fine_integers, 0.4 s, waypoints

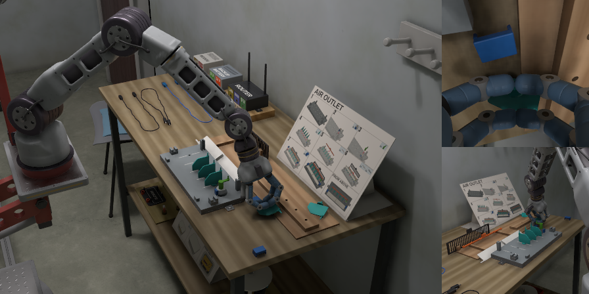R 818 -511 23, 17 -37 -91, 98 -4 20, 0, tips 19 -8 131, 18 8 131, -18 6 130, -18 -5 130. Base. Camera 175 -1574 980, 37 77 -52, 90 -44 -1
81813,-51075,2321,20135,18564,-1803,0,1867,-811,13118,1842,762,13142,-1842,611,12977,-1842,-544,12971,0,0,0

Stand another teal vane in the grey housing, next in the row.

81145,-51502,2322,22762,16191,-2333,8,1870,390,12216,1842,-1244,11643,-1842,-1088,11774,-1842,1158,11768,2,-11,1
